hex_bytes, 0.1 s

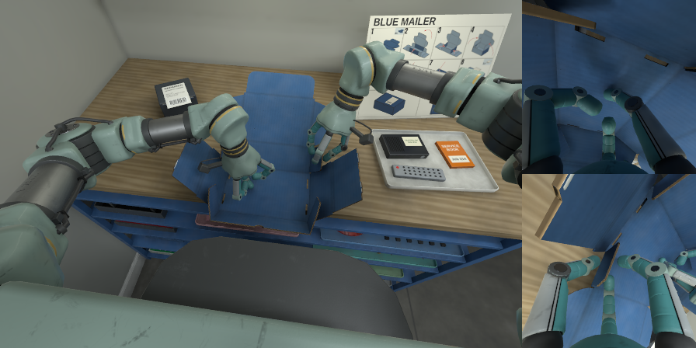R 154 496 407, -25 94 -23, -97 -26 0, 30, tips 0 -23 147, 20 11 147, -19 11 147. L -30 552 348, 18 98 -2, -65 14 75, 10, tips 0 -1 146, 16 -10 108, -17 -10 108. Base. Head 7 55. Camera 1429, 0 82 57, 100 0 0

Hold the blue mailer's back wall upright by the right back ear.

800800800800800800DBD8008188007F27F680080B7F3800800800800800800800DC6800800800800800800800800800800800800800800
